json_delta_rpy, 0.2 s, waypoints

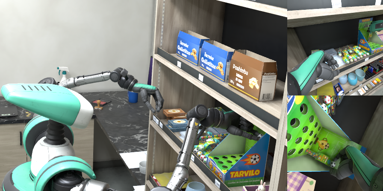R 663 -251 172, 69 -67 -28, 69 72 -4, 15, tips 15 26 125, 15 67 126, 7 44 67, -10 41 59, -22 41 53. L 472 197 124, 19 -55 -81, -95 10 -30, 5, tips 15 -37 125, 21 -57 125, 4 -57 125, -13 -57 122, -28 -60 109. Base. Camera -201 -1465 745, 33 89 -30, 94 -33 5

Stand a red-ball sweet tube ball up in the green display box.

{"right": {"position": {"x": 0.3, "y": 0.1, "z": 0.6}, "grip": 0.16, "thumb": {"thumb_x": 0.1, "thumb_y": -0.3, "thumb_z": 0.0}, "index": {"index_x": -0.1, "index_y": -0.8, "index_z": 0.1}, "middle": {"middle_x": 0.0, "middle_y": 0.0, "middle_z": 2.0}, "ring": {"ring_x": -0.1, "ring_y": -1.0, "ring_z": 5.4}, "little": {"little_x": 0.0, "little_y": -1.0, "little_z": 5.0}}, "left": {"position": {"x": 0.0, "y": 0.0, "z": 0.1}, "grip": 0.06, "thumb": {"thumb_x": -0.1, "thumb_y": 0.1, "thumb_z": -0.4}, "index": {"index_x": 0.0, "index_y": -0.1, "index_z": 0.0}, "middle": {"middle_x": 0.0, "middle_y": -0.2, "middle_z": 0.1}, "ring": {"ring_x": 0.0, "ring_y": 0.1, "ring_z": 0.0}, "little": {"little_x": 0.0, "little_y": 0.3, "little_z": 0.0}}, "base": {"forward": -0.1, "left": 0.0, "turn_left": 0.0}}
